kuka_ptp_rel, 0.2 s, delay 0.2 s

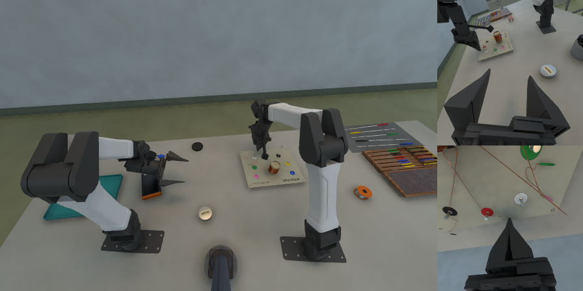R joints 18 33 82 49 93 8, 474 -165 26, 27 4 -96, -17 99 0, 0. L joints -6 -1 141 45 19 58, 265 146 129, 6 -94 -33, -90 9 -42, 75. Camera -81 3 645, 68 3 -73, 4 -100 0

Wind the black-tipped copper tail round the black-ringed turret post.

R: PTP_REL {A1 0.29, A2 -6.57, A3 9.92, A4 -7.13, A5 0.67, A6 0.07}
